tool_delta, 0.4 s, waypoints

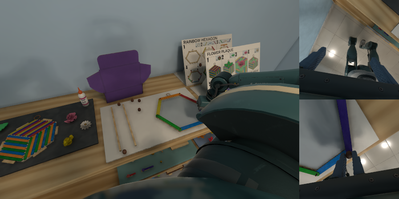R 267 473 391, 0 100 0, 100 0 -8, 16. L -327 193 -44, 0 100 0, 75 0 66, 110. Base. Head -41 42. Camera 524, 0 67 74, 100 0 0

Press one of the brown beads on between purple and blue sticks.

R501501508500500500484 L500500500 B500500500
